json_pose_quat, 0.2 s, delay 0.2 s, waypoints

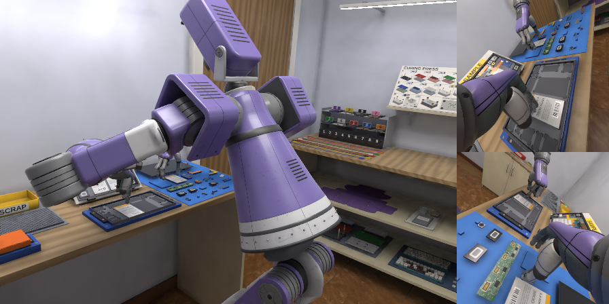R 516 -102 859, 0 1 -100, 0 100 1, 63, tips 15 8 124, 24 86 126, 6 86 125, -10 40 66. L 404 169 854, 1 0 -100, -70 71 -1, 0, tips 21 -44 80, 17 -46 124, 7 -43 74, -10 -40 66. Base. Camera -536 728 1316, 64 -72 -25, -74 -67 5
{"right": {"position": [0.516, -0.102, 0.859], "rotation": [0.001, 0.001, -1.000, -0.004], "gripper": 0.063, "thumb": [0.015, 0.008, 0.124], "index": [0.024, 0.086, 0.126], "middle": [0.006, 0.086, 0.125], "ring": [-0.010, 0.040, 0.066]}, "left": {"position": [0.404, 0.169, 0.854], "rotation": [0.003, -0.380, 0.925, -0.001], "gripper": 0.000, "thumb": [0.021, -0.044, 0.080], "index": [0.017, -0.046, 0.124], "middle": [0.007, -0.043, 0.074], "ring": [-0.010, -0.040, 0.066]}, "base": [0.000, 0.000, 0.000]}

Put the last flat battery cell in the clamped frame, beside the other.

{"right": {"position": [0.560, -0.162, 0.852], "rotation": [0.002, 0.002, -1.000, 0.000], "gripper": 0.064, "index": [0.024, 0.085, 0.126], "ring": [-0.010, 0.041, 0.065]}, "left": {"position": [0.405, 0.169, 0.854], "rotation": [0.000, -0.384, 0.923, 0.000], "thumb": [0.022, -0.045, 0.081], "index": [0.017, -0.048, 0.125], "ring": [-0.009, -0.041, 0.066]}, "base": [0.000, 0.001, 0.000]}
